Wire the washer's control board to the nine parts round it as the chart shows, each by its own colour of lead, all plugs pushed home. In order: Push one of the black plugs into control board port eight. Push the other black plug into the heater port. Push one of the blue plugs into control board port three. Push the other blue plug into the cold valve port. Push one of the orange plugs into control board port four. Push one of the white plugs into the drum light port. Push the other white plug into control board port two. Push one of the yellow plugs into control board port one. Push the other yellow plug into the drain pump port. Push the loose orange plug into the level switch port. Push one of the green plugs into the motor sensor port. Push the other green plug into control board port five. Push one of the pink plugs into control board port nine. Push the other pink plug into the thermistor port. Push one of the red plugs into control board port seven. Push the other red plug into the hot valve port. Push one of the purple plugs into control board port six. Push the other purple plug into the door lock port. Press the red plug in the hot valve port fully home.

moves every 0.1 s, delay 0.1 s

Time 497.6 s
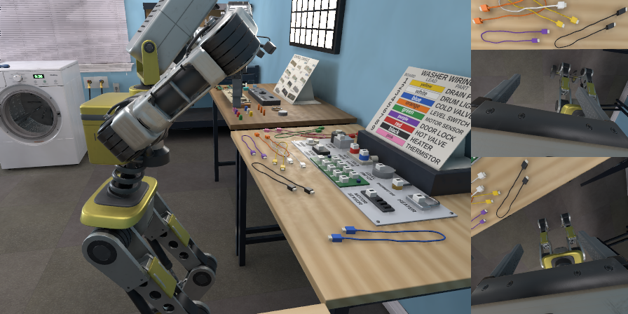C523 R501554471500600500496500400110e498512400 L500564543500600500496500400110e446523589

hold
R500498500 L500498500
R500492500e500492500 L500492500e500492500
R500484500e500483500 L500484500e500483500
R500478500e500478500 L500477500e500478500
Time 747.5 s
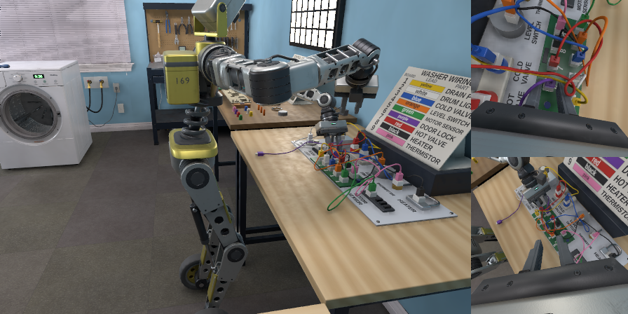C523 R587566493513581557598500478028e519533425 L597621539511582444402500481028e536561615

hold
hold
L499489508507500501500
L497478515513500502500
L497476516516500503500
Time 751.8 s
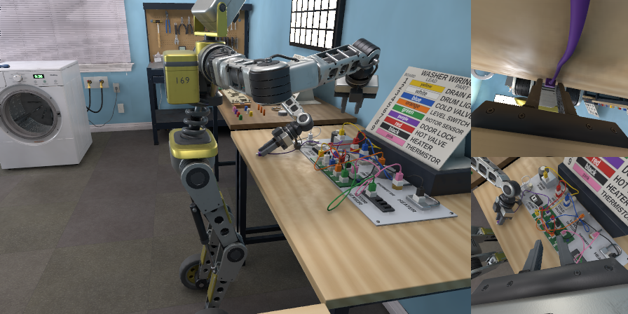C523 R587566493513581557598500478028e519533425 L526628561419558487515500401028e534564621

L500500500500500500472
hold
hold
hold
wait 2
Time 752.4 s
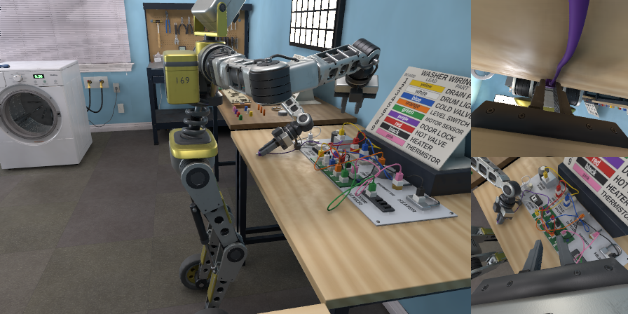C523 R587566493513581557598500478028e519533425 L526628560419558487515500401017e534564620

L501482500e504488505
L502464500e506478510
L504453501497501498500e505472516
L506449501494503495500
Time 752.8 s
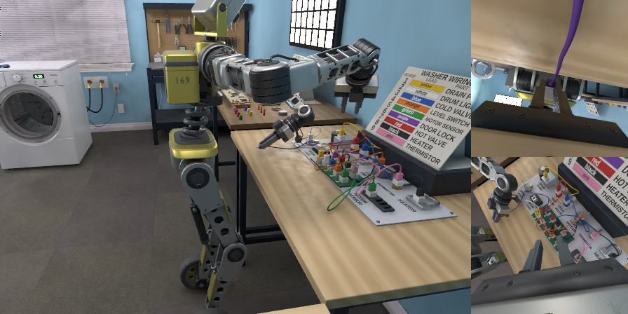C523 R587566493513581557598500478028e519533425 L526618560420558487515499401017e535559623

L510447501489505492500
L514449501486507489500
L520455502483509485500
L526462502480510482500
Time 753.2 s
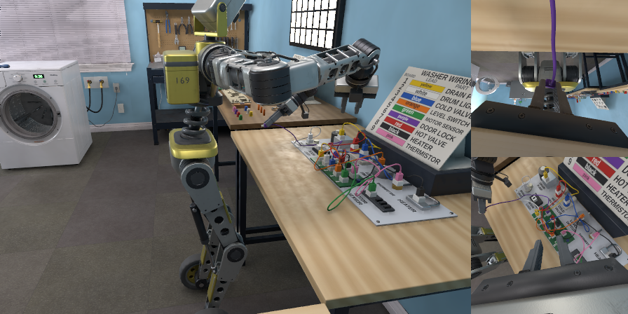C523 R587566493513581557598500478028e519533425 L531595561428567483505480402017e535547631

L532471502479512481500e496484512
L535478503480514479500e496486510
L538485503481514478500e497493507
L541490503481514477500e496497508
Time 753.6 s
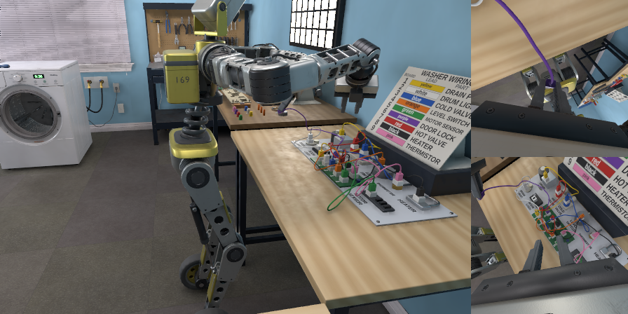C523 R587566493513581557598500478028e519533425 L546583562447580472476454415017e534539636

L542495503482515476500
L542498503484516475500
L541502504486517474500
L541506504487516473500
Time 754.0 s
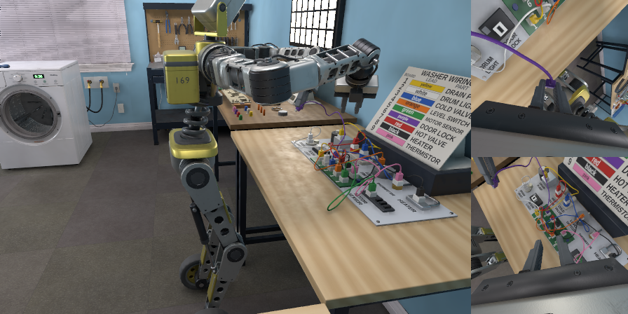C523 R587566493513581557598500478028e519533425 L564581564469587460440450438017e533539639

L539510503488516472500
L536516502489517472500e495513506
L531525502491516472500e493516508
L526533502492515473500
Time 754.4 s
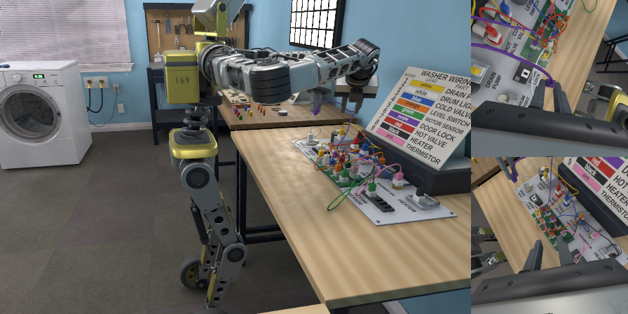C523 R587566493513581557598500478028e519533425 L581587565494586450410474464017e531544641

L517543501494512478500
L510549501497508484500
L504548500499504492500
L500542500
